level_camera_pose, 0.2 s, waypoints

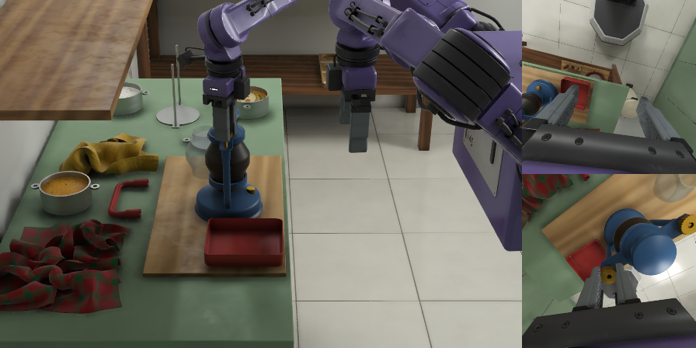R -71 748 1504, 0 100 0, 36 0 93, 23. L 149 640 1287, 0 100 0, 6 0 -100, 94. Base. Camera 972, 0 49 87, 100 0 0
R482687626500600500536500593023 L537660572500600500506500400094 B500500500

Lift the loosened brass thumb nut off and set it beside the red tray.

R482687626500600500536500593000
